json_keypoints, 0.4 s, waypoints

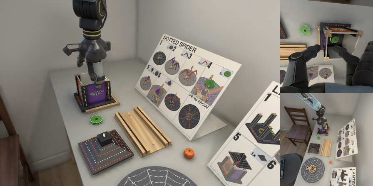R 745 214 130, 4 9 -100, 40 91 10, 38, tips 0 -30 176, 30 125 157, 0 31 178, -30 124 157. Base. Camera 316 -330 479, 69 51 -52, 61 -79 3
{"arm": {"points": [741.1, 203.5, 249.3, 733.9, 187.8, 127.1, 757.0, 240.8, 132.7], "thumb": [0.0, -30.5, 175.5], "index": [30.3, 124.8, 156.9], "middle": [0.0, 31.0, 177.7], "ring": [-30.3, 124.5, 157.0]}, "base": [0.0, 0.0, 0.000]}

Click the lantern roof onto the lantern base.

{"arm": {"points": [712.5, 163.7, 286.1, 701.2, 137.8, 163.7, 729.7, 206.2, 169.2], "thumb": [0.0, -39.2, 176.4], "index": [30.3, 124.9, 156.8], "middle": [0.0, 37.6, 177.3], "ring": [-30.3, 125.3, 156.5]}, "base": [0.2, 0.0, 0.000]}
